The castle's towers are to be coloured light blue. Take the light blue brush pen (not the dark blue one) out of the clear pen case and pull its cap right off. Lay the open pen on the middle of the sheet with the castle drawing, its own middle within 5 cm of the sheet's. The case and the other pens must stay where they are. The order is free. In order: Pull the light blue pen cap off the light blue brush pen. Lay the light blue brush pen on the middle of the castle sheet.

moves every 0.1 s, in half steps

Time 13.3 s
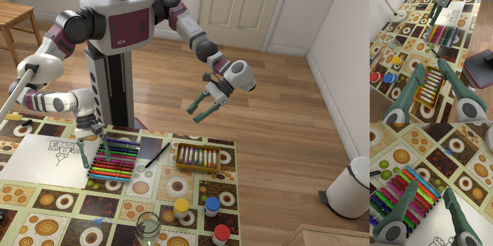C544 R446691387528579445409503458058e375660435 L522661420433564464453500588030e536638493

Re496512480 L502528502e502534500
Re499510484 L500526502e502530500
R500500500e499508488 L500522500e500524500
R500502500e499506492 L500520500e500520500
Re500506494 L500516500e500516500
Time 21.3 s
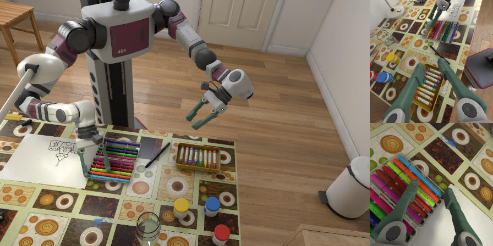C544 R444703386526577442410498457058e373671437 L522668420433564464453500588030e536648493

hold
hold
hold
hold
hold
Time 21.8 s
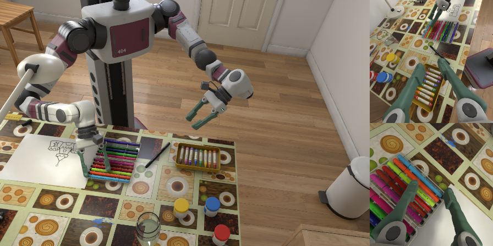C544 R444703386526577442410498457058e373671437 L522668420433564464453500588030e536648493

hold
hold
hold
hold
hold
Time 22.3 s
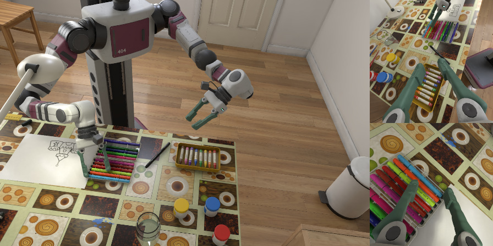C544 R444703386526577442410498457058e373671437 L522668420433564464453500588030e536648493

hold
hold
hold
hold
hold
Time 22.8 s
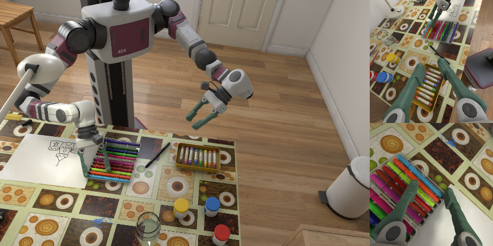C544 R444703386526577442410498457058e373671437 L522668420433564464453500588030e536648493

hold
hold
hold
hold
hold
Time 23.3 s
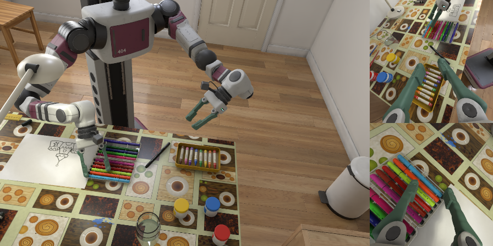C544 R444703386526577442410498457058e373671437 L522668420433564464453500588030e536648493

hold
hold
hold
hold
R500496500
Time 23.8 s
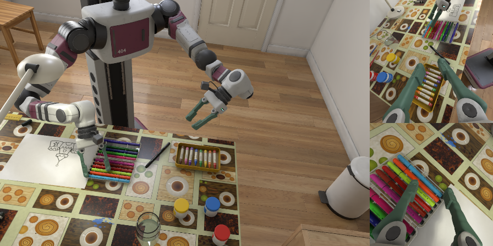C544 R444703386526577442410498457058e373671437 L522668420433564464453500588030e536648493

R500494500
R500494504504500500500
R501498508508502497500
R498502504
R498508502
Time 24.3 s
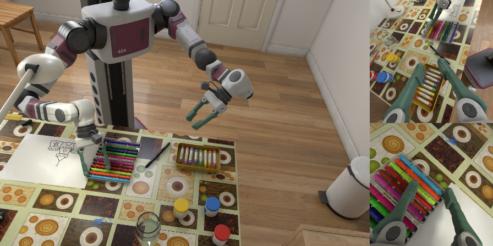C544 R444703387527579445409501458058e373670436 L522668420433564464453500588030e536648493

R500512500
R500514500
R500520500
R500524500
hold
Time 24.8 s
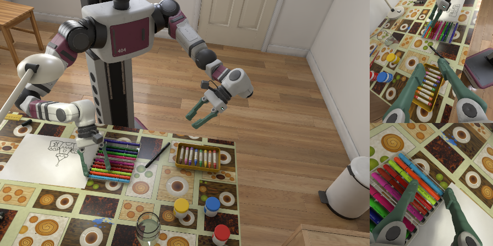C544 R444703387526577442410499457058e373672437 L522668421433564463453501588030e536648493

hold
R500526500
R500528500
R500530500
R500532498508502497493
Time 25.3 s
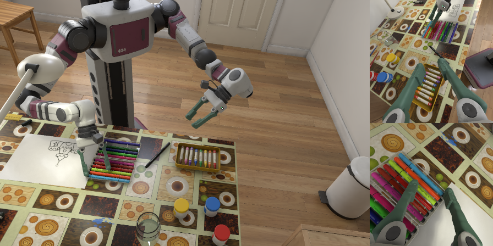C544 R444703387526577442410499457059e373672437 L522668421433564463453501588030e536648493

R500534498
hold
R501506492502500500510
R495504492500500504507
R500506494
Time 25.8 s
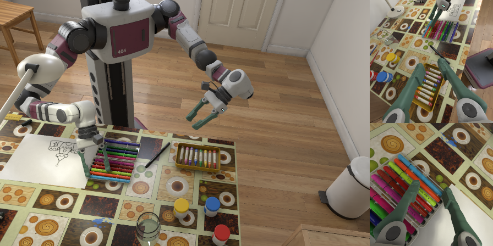C544 R444704386527577442410499457051e374672437 L522669420433564464453500588030e536648493

hold
L500500500
hold
hold
hold
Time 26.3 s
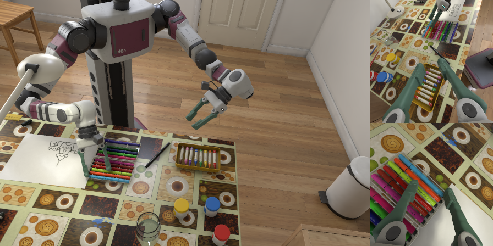C544 R444704386526577442410499457058e374672437 L522668421432564464453500588030e536647493

R500506498500500500500
hold
hold
R498506498
hold
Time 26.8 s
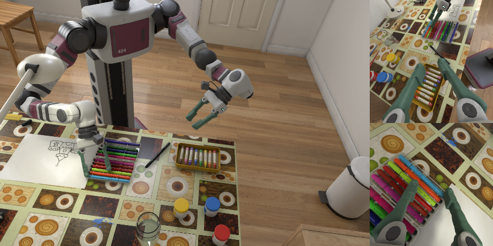C544 R444704386527577442410499457059e374672437 L522668421433564464453500588030e536647493

hold
hold
hold
hold
hold
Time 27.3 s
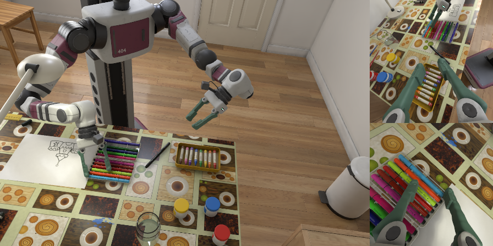C544 R444704386527577442410499457059e374672437 L522668421433564464453500588030e536647493

hold
hold
hold
hold
hold
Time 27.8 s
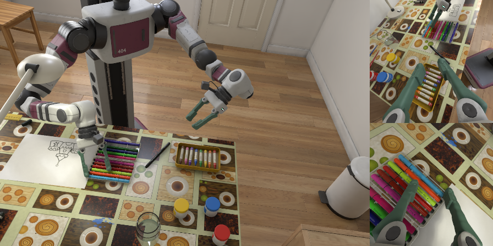C544 R444704386527577442410499457059e374672437 L522668421433564464453500588030e536647493

hold
hold
hold
hold
hold
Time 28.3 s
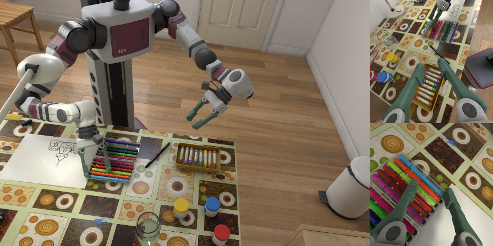C544 R444704386527577442410499457059e374672437 L522668421432564464453500588030e536647493

hold
hold
hold
hold
hold
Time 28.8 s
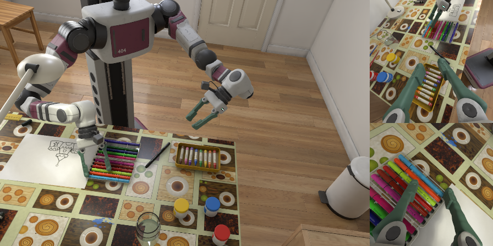C544 R444704386527577442410499457059e374672437 L522668421432564464453500588030e536647493

hold
hold
hold
hold
hold
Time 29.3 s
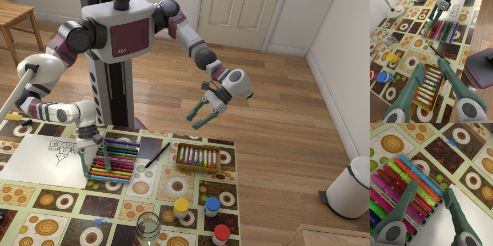C544 R444704386527577442410499457059e374672437 L522668421432564464453500588030e536647493

hold
R496512500506500500492
R496516504508502497500
R496522504508502497500
R496526504508500495500
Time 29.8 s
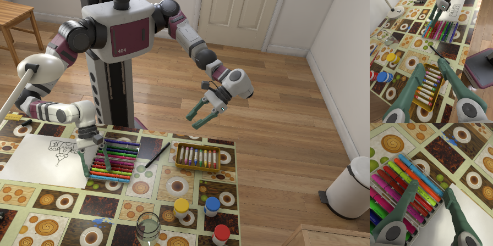C544 R444704387527578443410500457056e374672437 L522668421433564464453500588030e536647493

R496528502509500493500
R498530502509502493505
hold
L502504494
hold
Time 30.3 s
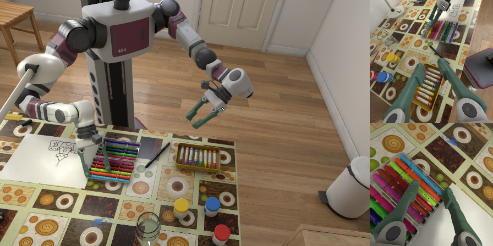C544 R444704387528577443410501457055e373671437 L522668421433564463453501588030e536648493

hold
hold
hold
hold
R494530498
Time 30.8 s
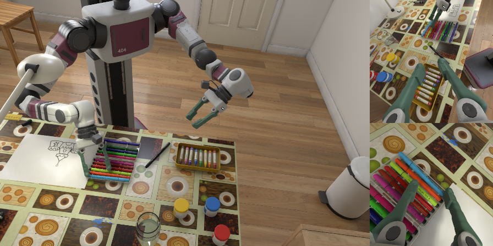C544 R444704387529577443410502457058e373672437 L522668422433564463453501588030e536648493

hold
hold
hold
hold
hold
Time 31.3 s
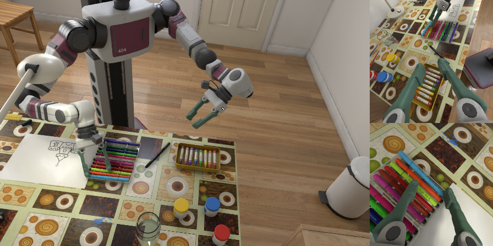C544 R444704387529577443410502457058e373671437 L522668422433564463453501588030e536648493

hold
R494530498508502499500
R494530498508502501488
hold
hold
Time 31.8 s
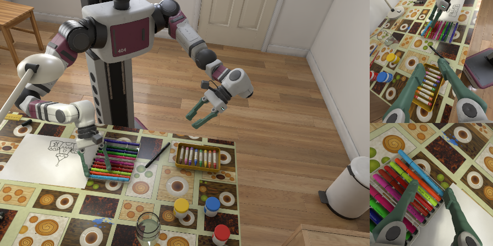C544 R444704387528577443410501457058e373672437 L522668421432564463453501588030e536648493

hold
R494530498506502502500
hold
hold
R498530498
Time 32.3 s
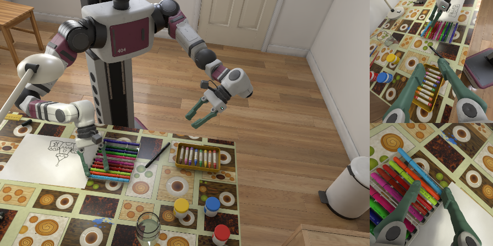C544 R444704387527577443409500457047e373672438 L522668421433564464453501588030e536648493

R500528498
R502528498
R506528500
R506522500
R504514500506500500500
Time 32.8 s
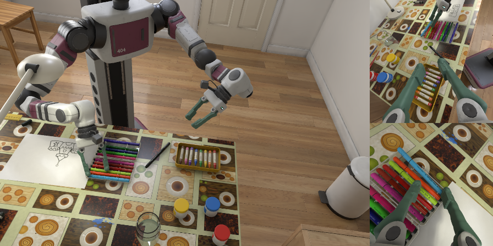C544 R444704387527578443409500458047e374672437 L522668421433564464453501588030e536648493

R504506498
R504494498504500500505
R502480498
R500466500502500500512
R502454500500500498500
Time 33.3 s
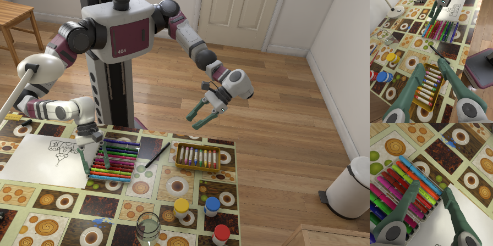C544 R445699387527579445409501458055e374669434 L522668421433564464453500588030e536648493

R504450500502500496500
R502468500502500498500
R500490498
hold
hold
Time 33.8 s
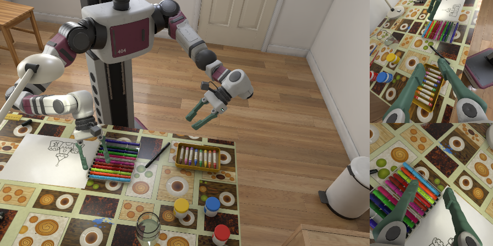C544 R445693387528579445409503458058e373663431 L522668420432564464453500588030e536647493

R498522498500498500500
R498540496
R500544496500498500500
R500540498
R498528498
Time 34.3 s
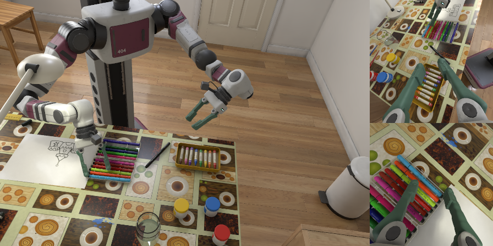C544 R444702386528579446410502456058e373669435 L522669420433564464453500588030e536648493

R500516500
R500514502
R500518500502500498500
R498522498
R496526498
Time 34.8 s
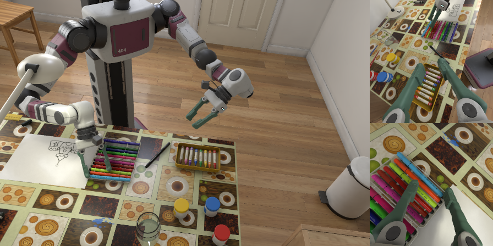C544 R445704386529578445410502455058e373671437 L522668421433564463453500588030e536648493

R496528498506502498500
hold
R496528496
hold
R498528496508502495500
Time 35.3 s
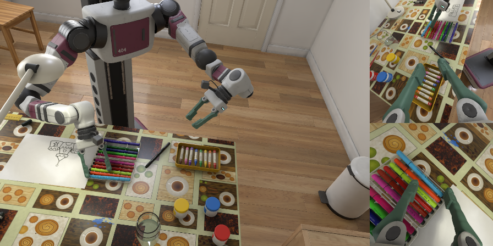C544 R445704386529578444411501455058e373671437 L522668422433564463453501588030e536648493

hold
hold
hold
R496528496
hold
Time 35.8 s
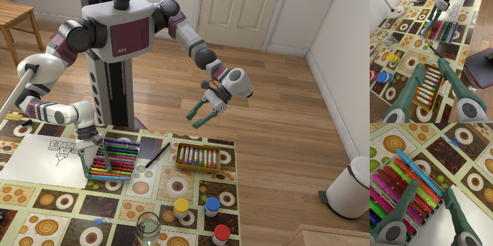C544 R445704386529578444411501455058e373671437 L522668422432564463453501588030e536648493

hold
hold
hold
hold
hold
R498528496508504497488
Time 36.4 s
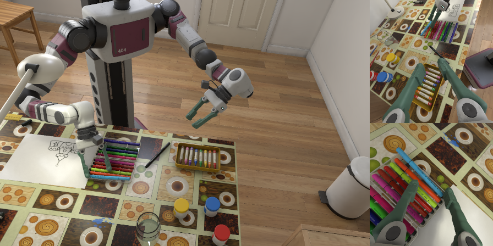C544 R445704386529578444411501455058e373671437 L522668422433564463453501588030e536648493

R498530496506504500500
R500528498
R504528498
hold
hold
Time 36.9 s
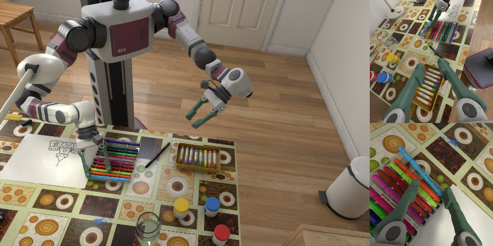C544 R445704386528577443410501456053e374672437 L521668421433564464453501588030e536648493

hold
hold
hold
hold
R504522496
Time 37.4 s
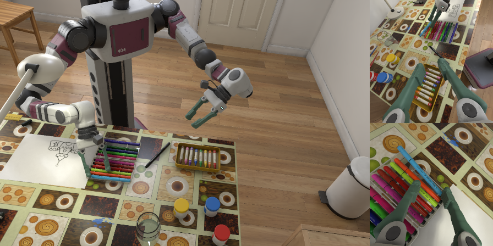C544 R445704386528577443410501456049e374672437 L522668421433564464453501588030e536648493

R504516496
R504506496506502500500
R502496496504500500504
R502482498502500500500
R500466500500502500512
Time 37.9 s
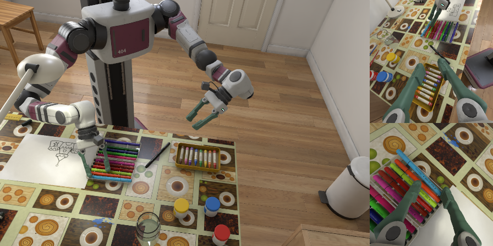C544 R445702386528579445410501456046e374670435 L522669420433564464453500588030e536648493

R500452502500502498500
R500450500502500498500
R500468500502500498500
hold
hold
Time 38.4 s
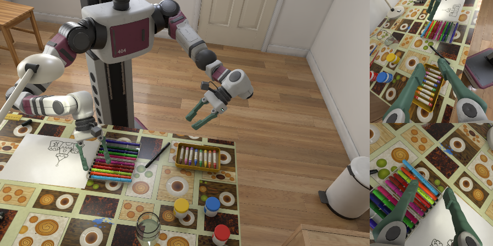C544 R445693386528579446410502457058e373663430 L522669420432564464453500588030e536647493

hold
hold
R502500500
R508500497500496500460
R514502497498488498500
R520504496496480496500
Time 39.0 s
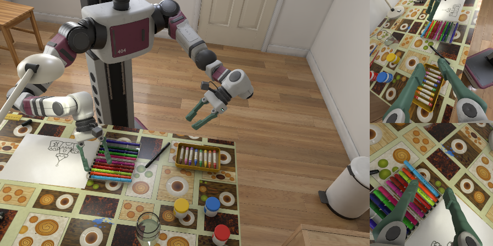C544 R447693386531579447412503453058e373664431 L522669420433564464453500588030e536648493

R526504494496472494500
R530504494496468494500
R532506493496468494500
R532506493496468494500
R532504493496468494500
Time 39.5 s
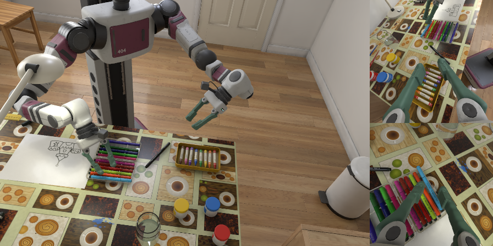C544 R455694384549575455429504430027e374666432 L522669421433564464453500588030e536648493

R532504493494466495500
R534504493493466493500
R532504493495468492500
R532504495496468494500
R532504495494466495500
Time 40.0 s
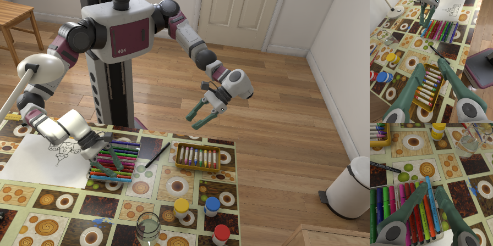C544 R463696382565570470454504411018e380671432 L522669421433564464453500588030e536648493

R532504495494466495500
R530506496496468494500
R530506494496468494500
R528504496494470497500
R524502496494476497500
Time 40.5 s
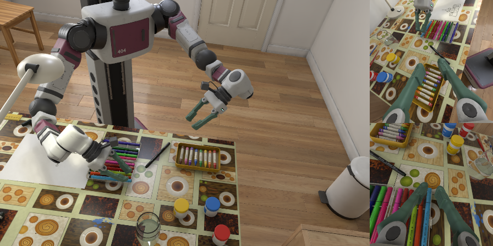C544 R472697381575565488484501401018e391674429 L522669420433564464453500588030e536648493

R514502499496484496500
R506500500
hold
hold
hold
R496512502
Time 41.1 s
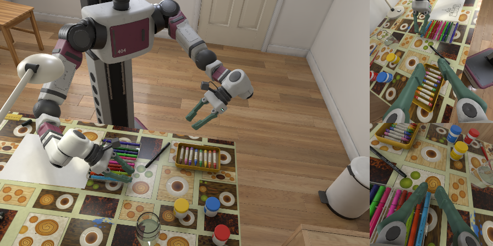C544 R474697380577564492491500400018e393674428 L522669421433564464453500588030e536648493

R496524502500498502500
R498524502
R500520500
R500514500
R500508500
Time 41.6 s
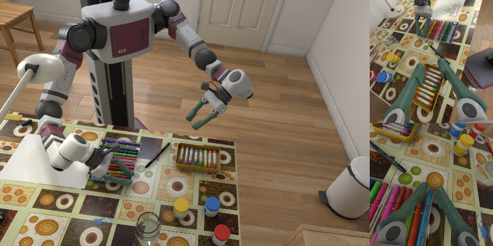C544 R473703380576564493492500400018e394676430 L522669420433564464453500588030e536648493

hold
hold
R500500500500500500482
hold
hold
hold
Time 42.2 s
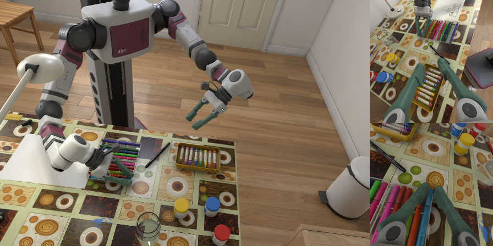C544 R473703380576565493492500400011e394676430 L522669421433564464453500588030e536648493

hold
hold
hold
hold
hold
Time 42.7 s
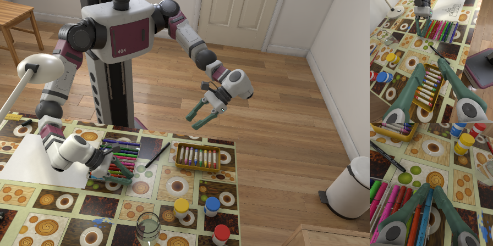C544 R473703380576564493492500400009e394676430 L522669421433564464453500588030e536648493

hold
R498492500500500494500
R496484500499500486500
R496476502498500480500
R494470502498500476500
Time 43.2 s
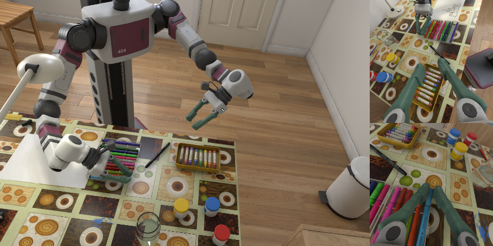C544 R473699381583556493492500400009e392677431 L522669420432564464453500588030e536648493

R492468503498500472500
R494468500498500472500
R500478500499502482500
R508488499499502492500
R514492499
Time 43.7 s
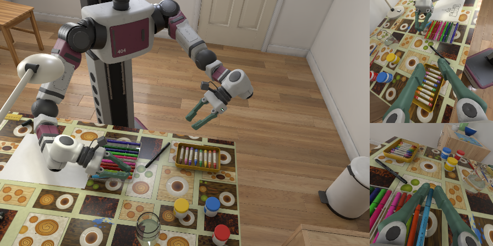C544 R473693380591541492491500400009e389678434 L522669420433564464453500588030e536648493

R516490499
R508478501501500512500
R500464502502498522500
R492456501502498530500
R490456501502500530500
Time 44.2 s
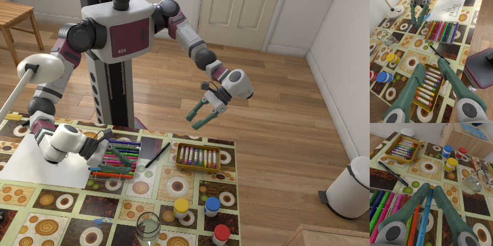C544 R473685380583556493492499400009e389672428 L522669421433564464453500588030e536648493

R494472500502500520500
hold
hold
hold
hold
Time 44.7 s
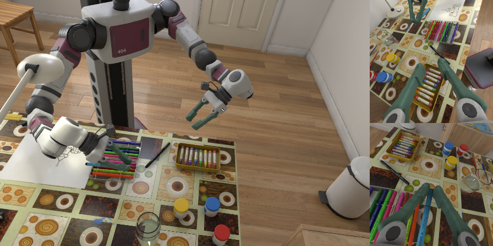C544 R473683380579560493492500400009e390668425 L522669420433564464453500588030e536648493

R494506478500500506500
R488516455501500512500
R488534449501502514500
R488552455501502514500
R490566473501500510500
